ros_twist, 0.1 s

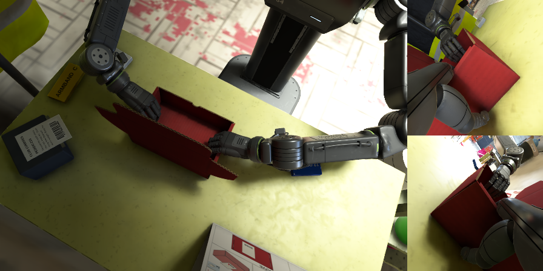R 565 -219 20, 17 28 -95, -13 96 26, 26, tips 12 21 104, 17 60 105, 4 58 105, -10 58 102, -25 61 92. L 547 8 20, 21 -24 -95, -3 97 -26, 24, tips 13 -22 103, 18 -60 105, 3 -57 104, -10 -58 102, -24 -62 92. Base. Camera 786 29 730, -33 -11 -94, -51 86 8

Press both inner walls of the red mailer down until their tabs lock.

right_twist: {linear: {x: -0.005, y: 0.001, z: 0.004}, angular: {x: 0.00, y: 0.00, z: 0.00}}
right_gripper: {position: 0.029}
right_thumb: {thumb_x: -0.006, thumb_y: 0.017, thumb_z: 0.003}
right_index: {index_x: 0.010, index_y: -0.040, index_z: -0.002}
right_middle: {middle_x: 0.000, middle_y: 0.000, middle_z: 0.000}
right_ring: {ring_x: 0.000, ring_y: 0.000, ring_z: 0.000}
right_little: {little_x: 0.002, little_y: -0.014, little_z: 0.000}
left_twist: {linear: {x: -0.007, y: 0.000, z: 0.005}, angular: {x: 0.00, y: 0.00, z: 0.00}}
left_gripper: {position: 0.030}
left_thumb: {thumb_x: 0.000, thumb_y: 0.000, thumb_z: 0.000}
left_index: {index_x: 0.006, index_y: 0.033, index_z: 0.005}
left_middle: {middle_x: 0.000, middle_y: 0.000, middle_z: 0.000}
left_ring: {ring_x: 0.000, ring_y: 0.000, ring_z: 0.000}
left_little: {little_x: 0.000, little_y: 0.000, little_z: 0.000}
cmd_vel: {linear: {x: 0.000, y: 0.000}, angular: {z: 0.00}}
